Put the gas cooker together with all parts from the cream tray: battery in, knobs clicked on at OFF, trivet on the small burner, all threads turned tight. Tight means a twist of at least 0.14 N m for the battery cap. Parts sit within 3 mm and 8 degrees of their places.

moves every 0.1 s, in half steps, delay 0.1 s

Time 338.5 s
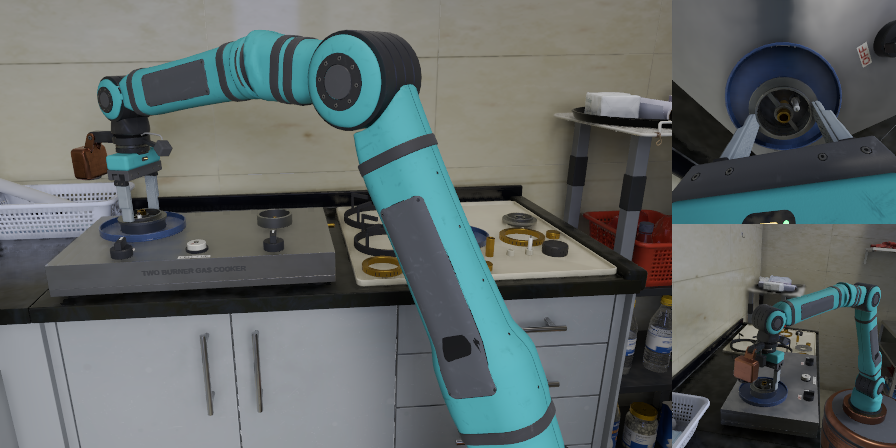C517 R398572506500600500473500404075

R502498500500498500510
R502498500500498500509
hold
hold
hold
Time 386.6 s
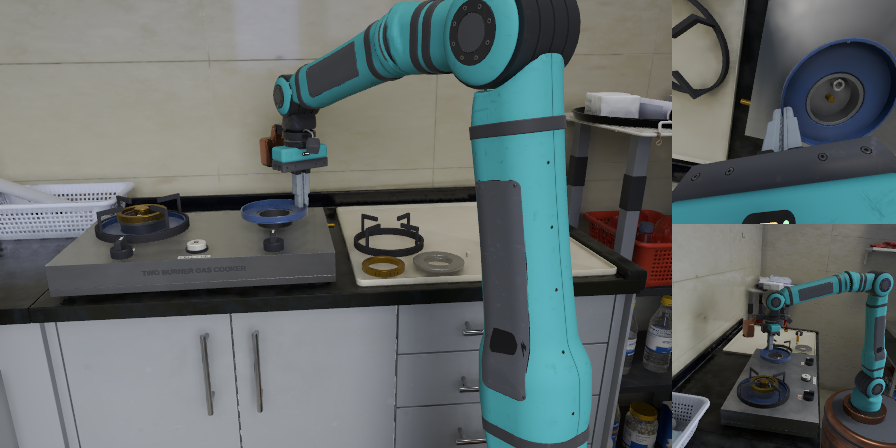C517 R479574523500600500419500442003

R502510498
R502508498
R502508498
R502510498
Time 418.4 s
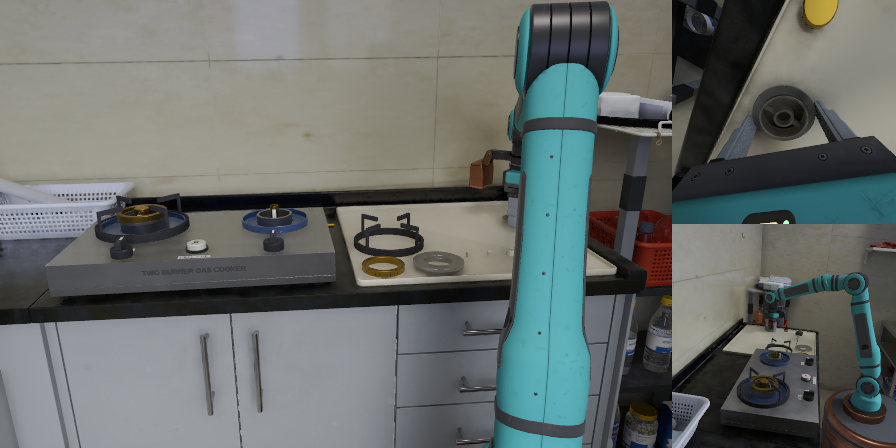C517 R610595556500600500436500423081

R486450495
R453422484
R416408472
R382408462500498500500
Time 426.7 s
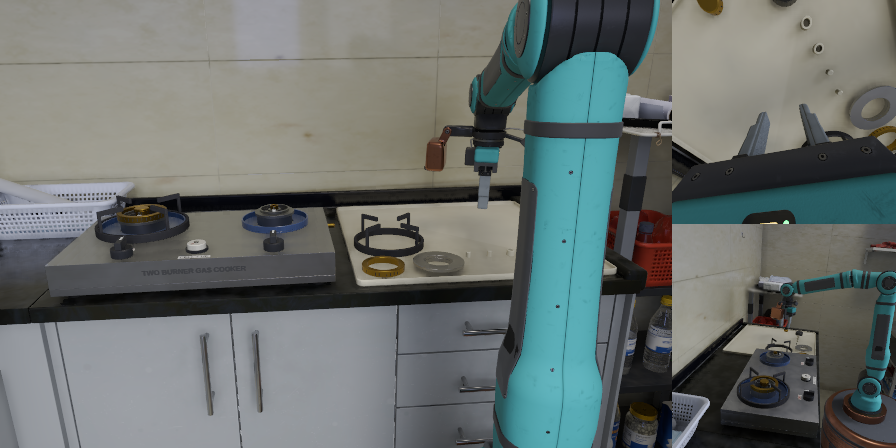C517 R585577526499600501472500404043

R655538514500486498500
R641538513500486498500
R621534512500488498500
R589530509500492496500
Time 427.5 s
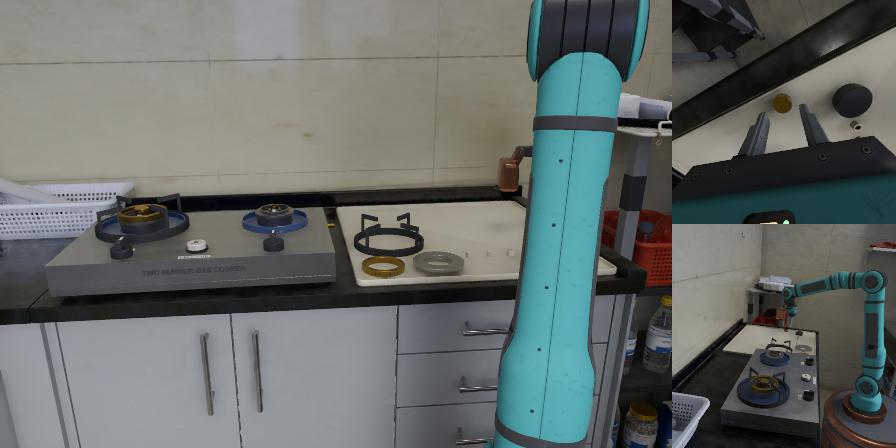C517 R621587529500600500484500401043

hold
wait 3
R496498498
hold
hold
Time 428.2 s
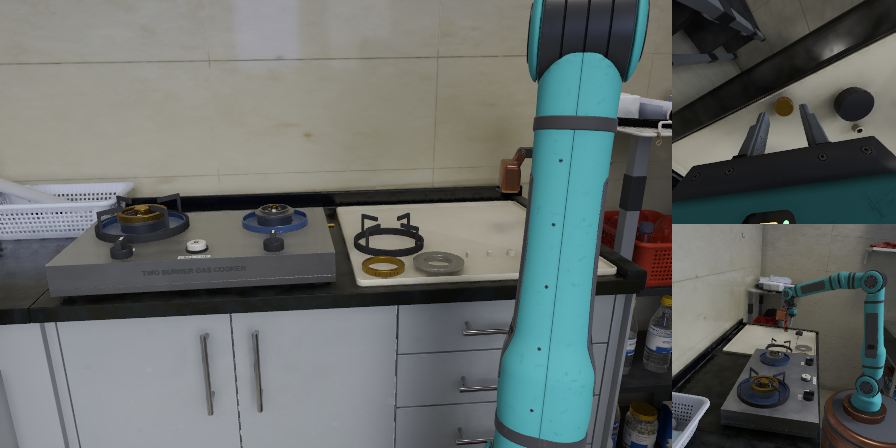C517 R621588530500600500484500401043

R498496498
hold
hold
R498510498
R500524498
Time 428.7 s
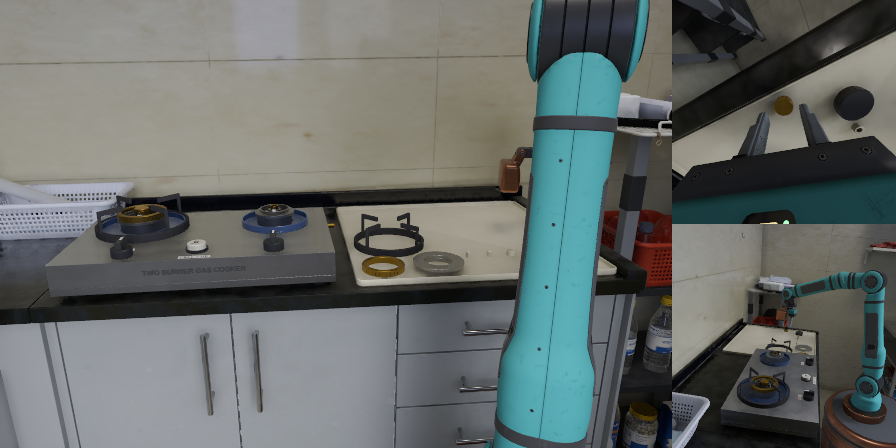C517 R621588530500600500484500401043

R500536498
R500536498
R498526498
R498514498
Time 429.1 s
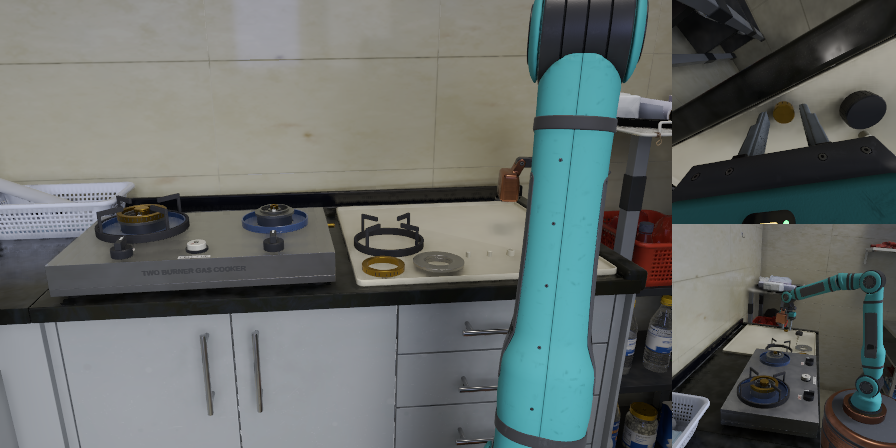C517 R621594530500600500484500401043

hold
hold
hold
R498498498500500500475
hold
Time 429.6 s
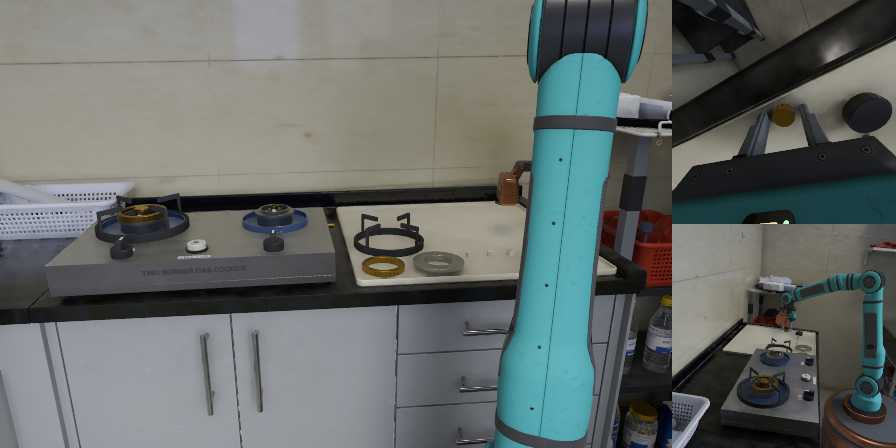C517 R621595530500600500484500401043

hold
hold
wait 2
R496476498
R488454499500502500500
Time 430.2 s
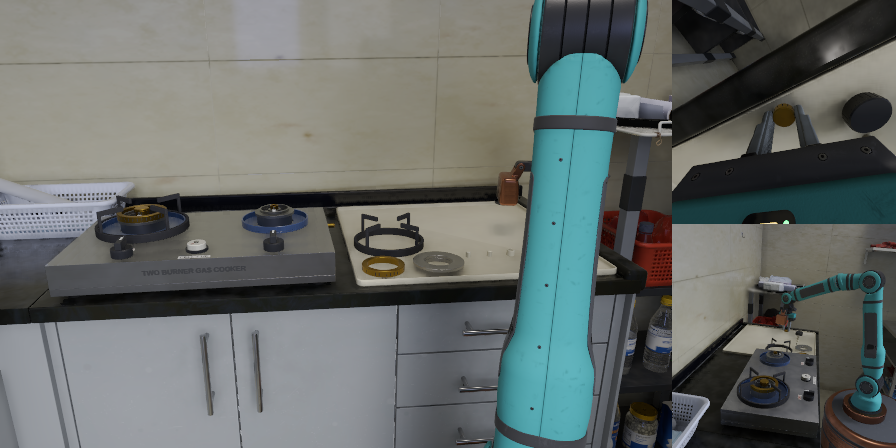C517 R621595530500600500484500401029

R458428494500510500500
R423416490500518500500
R387418486500526500500
R365428483500532500500
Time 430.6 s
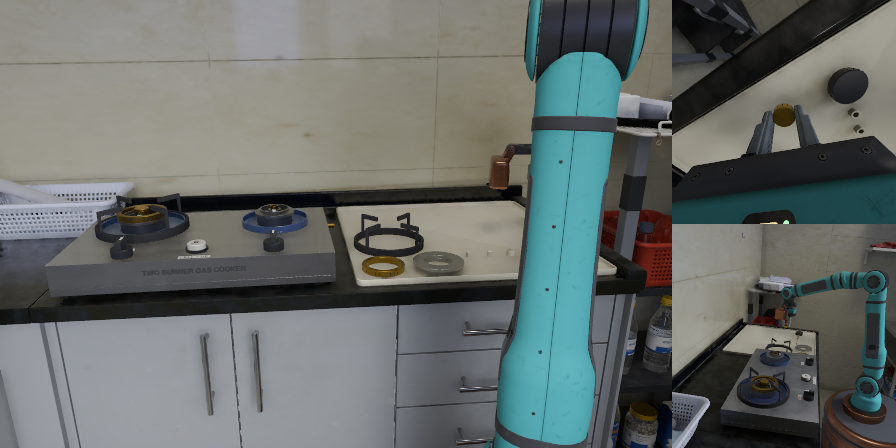C517 R610582528501600500475500403029

R353440482502536502500
R347448480500536502500
R345456480500536502500
R343462480500536502500
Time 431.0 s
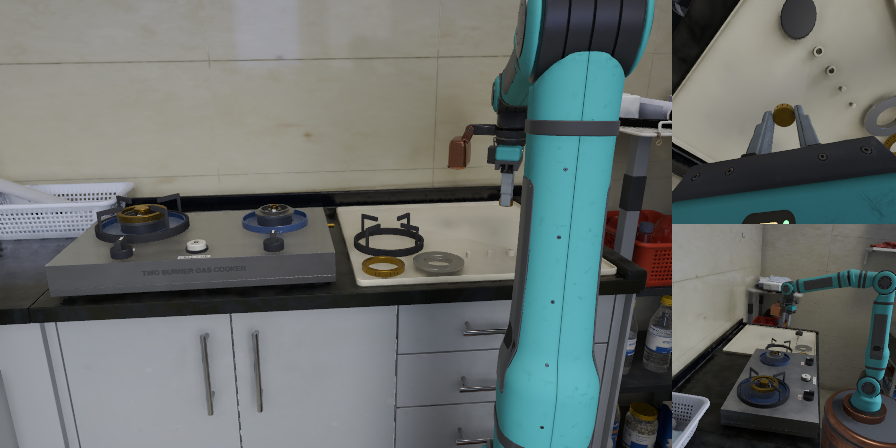C517 R585573526501600500455500411029

R343466482500538502500
R343468482500538502500
R341472482500538502500
R341474480500538502500
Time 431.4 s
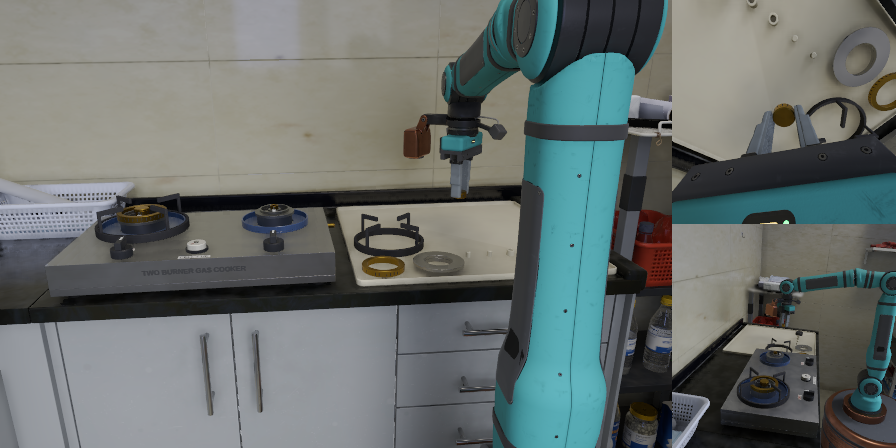C517 R561568523501600500438500421029

R341476480500538502500
R341478480500538502500
R341482482500538502500
R341484482500538502500
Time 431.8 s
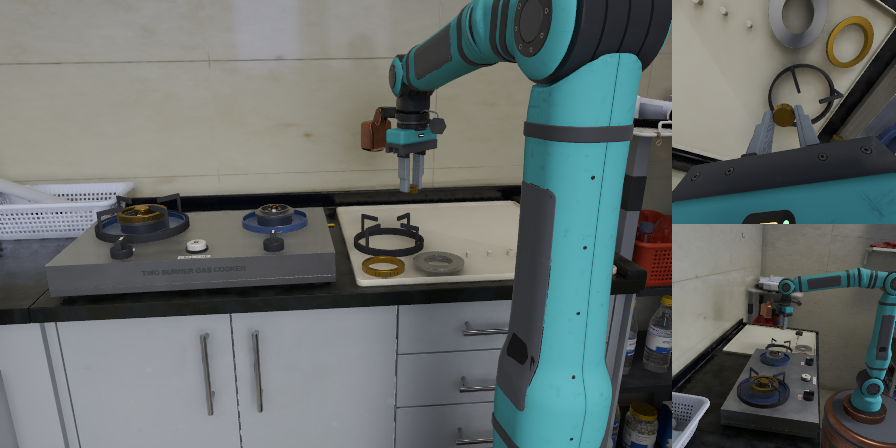C517 R531564520501600500421501439029

R341486482500538502500
R339488480500538502500
R339492480500538502500
R339494480500540502500
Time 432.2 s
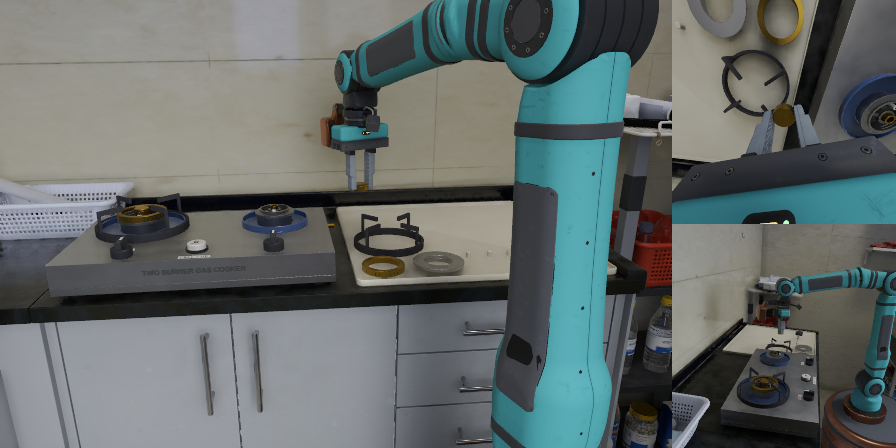C517 R504562517501600500409501459029

R341498480500538502500
R345502482500538502500
R359510483500534502500
R379514486500530502500
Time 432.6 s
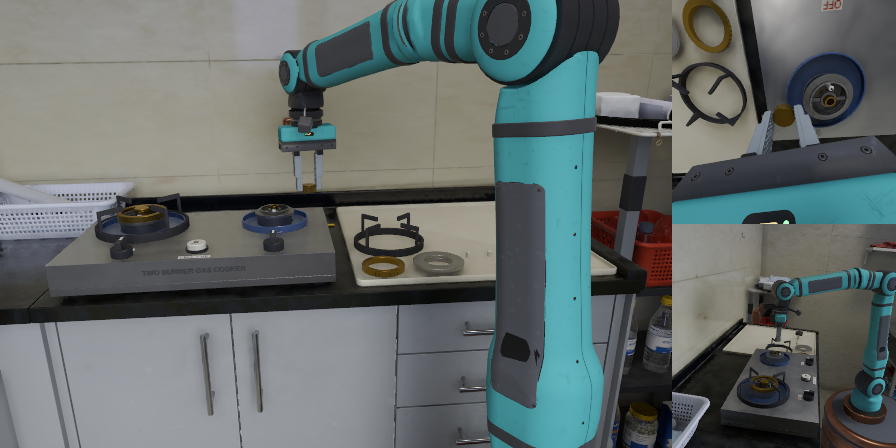C517 R480562514501600500403501477029

R413520491500522502500
R444522493500514502500
R472518495
hold
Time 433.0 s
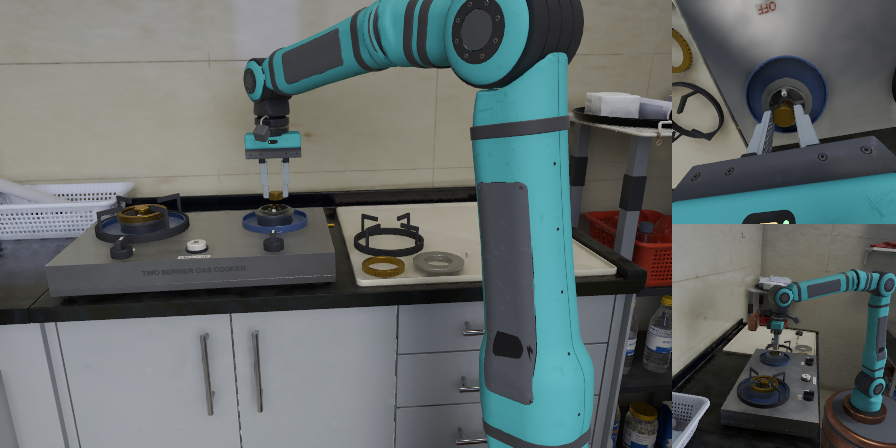C517 R465566513500600500401500490029

hold
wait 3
R504496500
R506496500
hold
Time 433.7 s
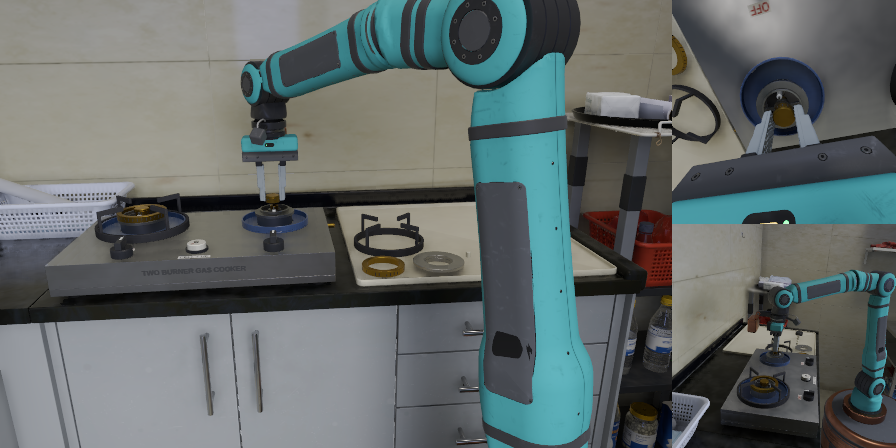C517 R465567513500600500400500490029

hold
hold
R502498498
R502502498
R502506498
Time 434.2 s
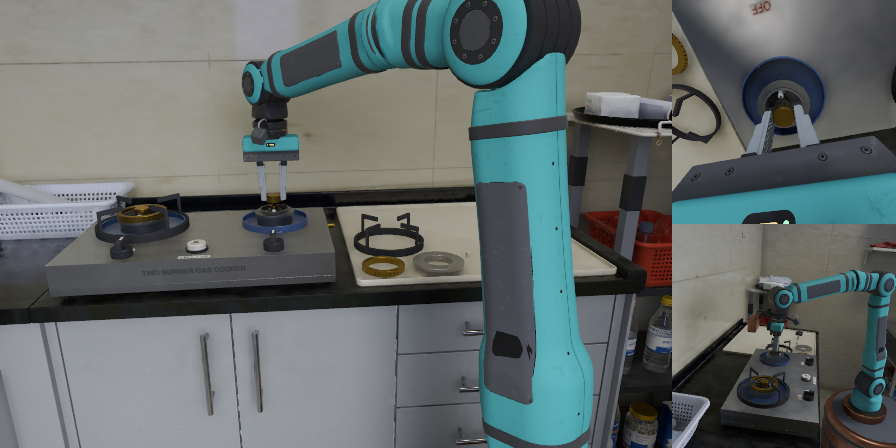C517 R465567513500600500400500490029

R502508498
R502508498
R502508498
R502508498
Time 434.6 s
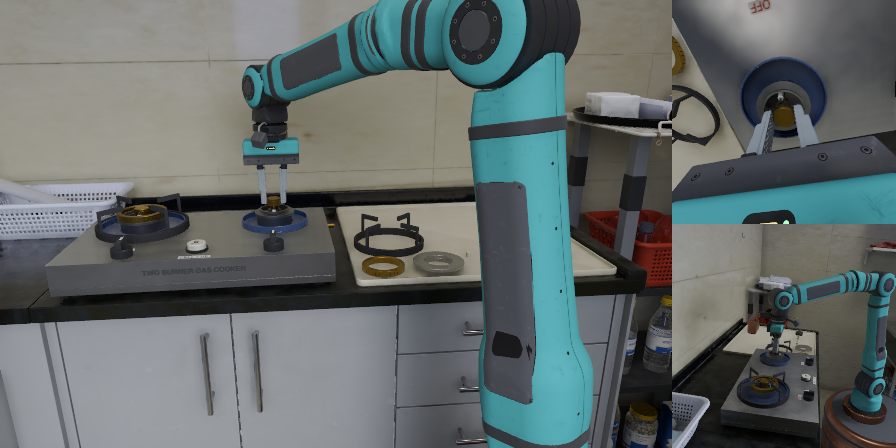C517 R465569513500600500400500490029

R502510500
R502508500
hold
R502500498
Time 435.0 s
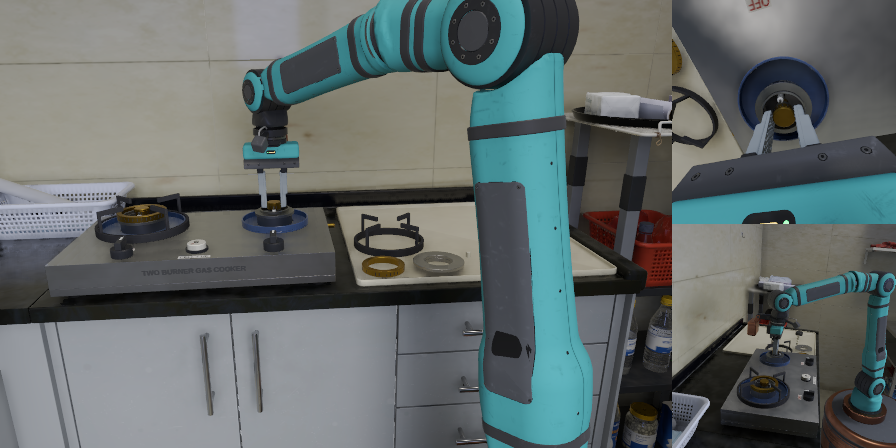C517 R465571513500600500400500490029

hold
hold
R502498498500500500510
R502498498500500500508
hold
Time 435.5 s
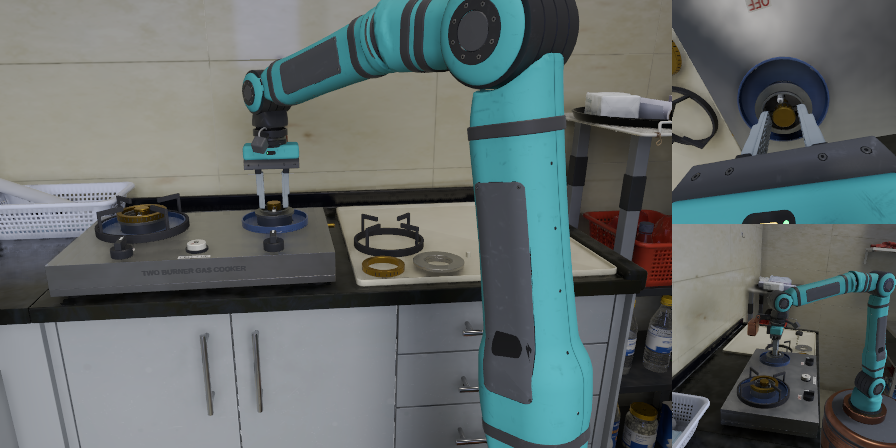C517 R465571513500600500400500490037

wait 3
R502480498
R506460498
R523448489500494500500
R549450477500484500500
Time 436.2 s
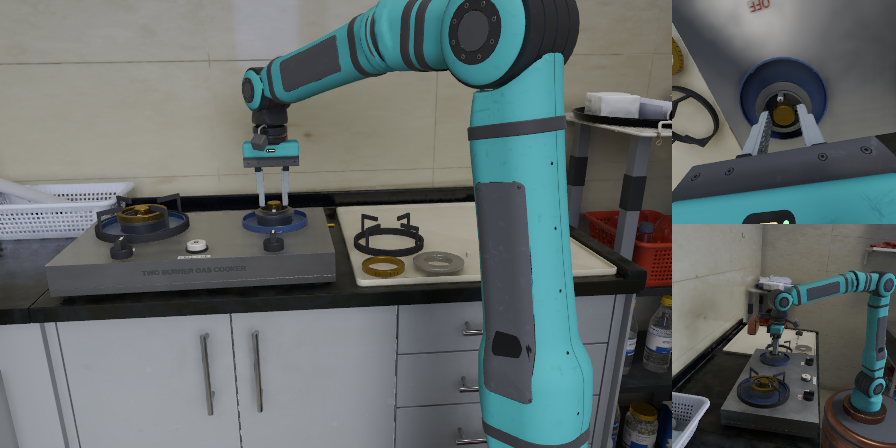C517 R465569513500600500400500490037

R584466460500472500500
R613484444500462500500
R633504435500456500500
R641516433500454500540
